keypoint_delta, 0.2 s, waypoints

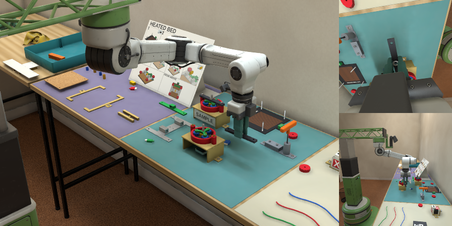R 214 808 1363, 1 100 0, -71 1 -71, 16. Base. Camera 934, -1 47 88, 100 3 0

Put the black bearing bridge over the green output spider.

R457489532486501489508500512 B500500500
